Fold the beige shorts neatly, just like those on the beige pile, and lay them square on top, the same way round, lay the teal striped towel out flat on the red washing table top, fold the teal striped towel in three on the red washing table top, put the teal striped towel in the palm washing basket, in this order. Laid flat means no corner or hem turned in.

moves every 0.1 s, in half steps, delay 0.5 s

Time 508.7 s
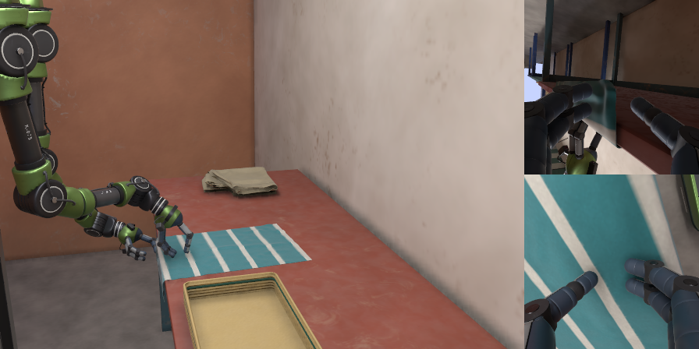C516 R435677651526597498404526508028t500477646i512522646m488521646e358608582 L401697692572532439565500576040t500529646i512472647m488472647e319609673

L510496465
L508496467
Ri500502502 L507498469
Ri500503502m500503501 L505498471
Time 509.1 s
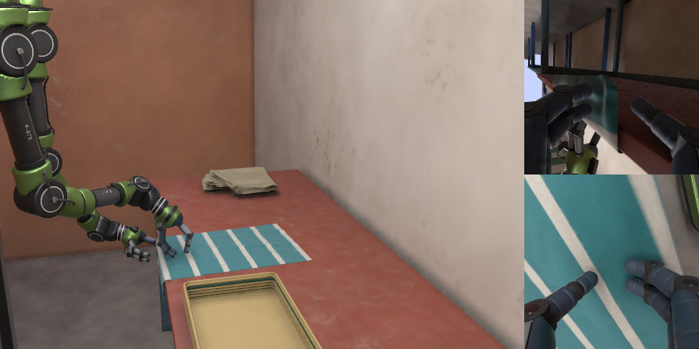C516 R435677651526597498404526508027t500477646i512522646m488521646e358608582 L405697687574526438565500576040t500529646i512472647m488472647e320609676

L503498473
L503498477
Rm500503501 L504498481
L501500488
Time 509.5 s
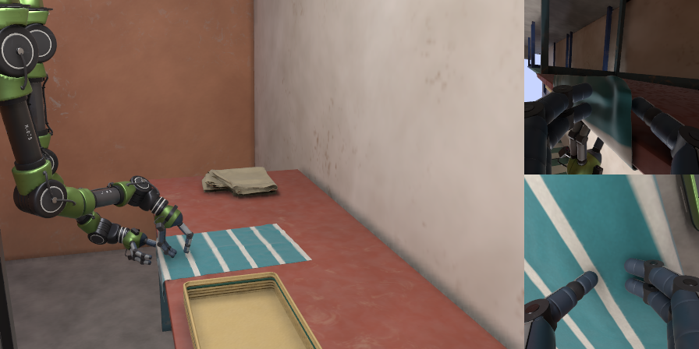C516 R435677651526597498404526508027t500477646i512521646m488521646e358608582 L407696682574526438565500576040t500529646i512472647m488472647e318609675

hold
Ri500504501
Rm500503501 L500498498
hold
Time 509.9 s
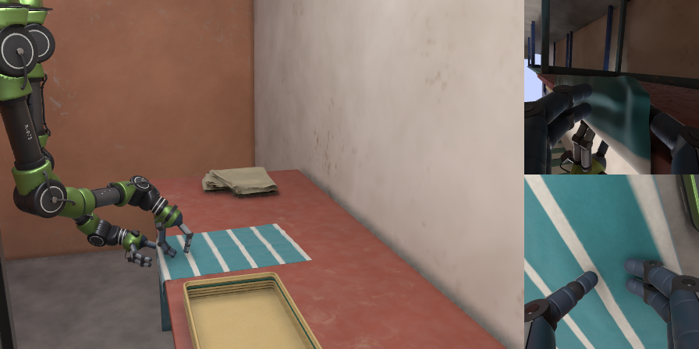C516 R434676651526597498404526508027t500477646i512521647m488521647e358608582 L408696677574526438565500576040t500529646i512472647m488472647e316609674

Lt500499500i500501500m500501500
Ri500504501 L496500498t500495499i500503499m500504499
Rm500504501 L492498497t500496500i500504500m500504500
L488498497t500495499i500504499m500504499
L484494498t500490497i500509498m500508498
Ri500504501 L484492498t500499500i500501500m500501500
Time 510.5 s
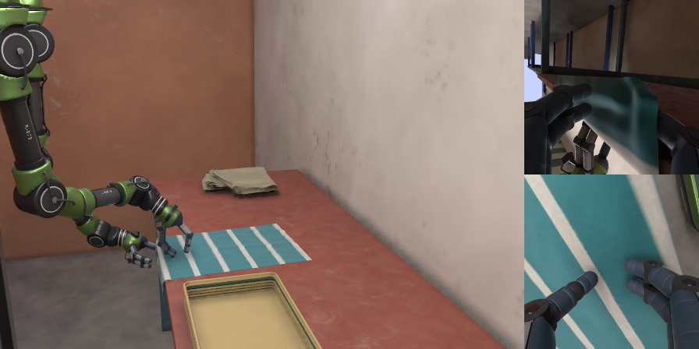C516 R435676651526597498404526508028t500477646i512522647m488522647e358608582 L409696675574526438565500576039t500529646i512472647m488472647e316609674

L486490498t500494498i500504499m500504499
L488488497t500501502i500500501m500500501
L490486499t500498501i500503501m500503501
L490486499t500499502m500503501
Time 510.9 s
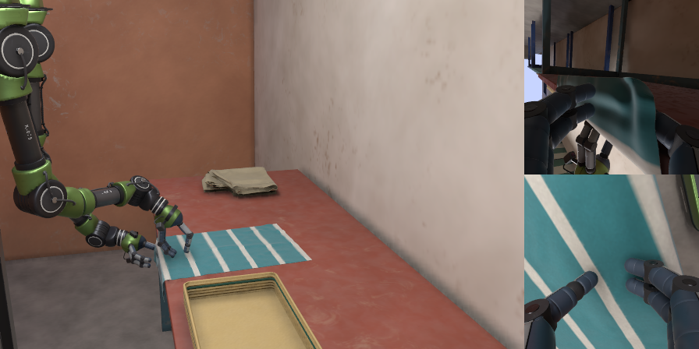C516 R435676651526597498404526508028t500477646i512522647m488522647e358608582 L407696675574526438565500576031t500524645i512476646m488476646e315609674

L492488501t500496501i500504501m500504501
L494488503t500495500i500505500m500505500
Ri500505501m500504500 L496490504t500494500i500505500m500505500
Lt500495500i500506500m500506500
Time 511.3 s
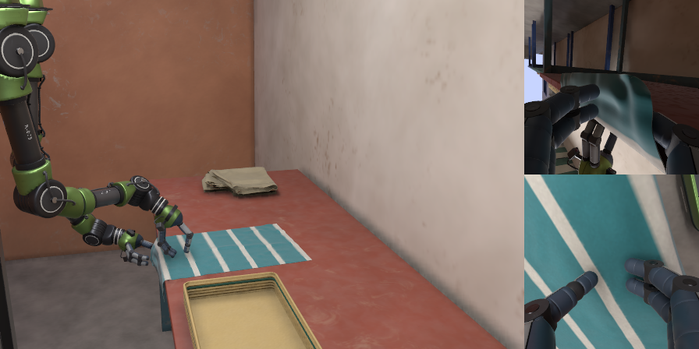C516 R435676651526597498404526508028t500477646i512522647m488522647e358608582 L405694675574526438565500576023t500520644i512479646m488480646e312608671

L500496502t500498500i500503500m500503500
L500496502t500493497i500506498m500506498
Rm500503501 Lt500499500i500502500m500502500
hold
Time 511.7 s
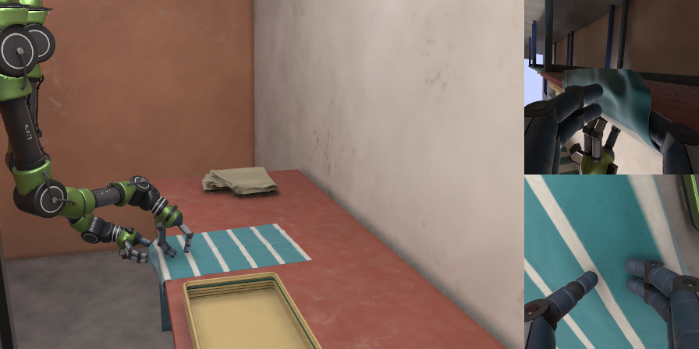C516 R435676651526597498404526508028t500477646i512522647m488522647e358608582 L404692675574526438565500576013t500515646i512484647m488485647e309607669

Lt500500501m500501500
Rm500502501 Lt500495498i500504498m500504498
hold
Lt500497499i500503499m500502500
